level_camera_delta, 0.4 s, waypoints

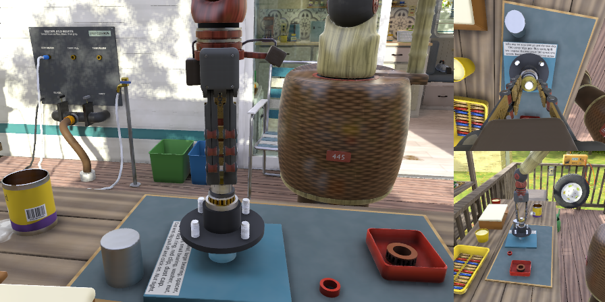R -10 212 529, 1 100 0, -2 0 100, 36. Camera 400, 0 34 94, 100 1 0

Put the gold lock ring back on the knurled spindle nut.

R500506500500500500495
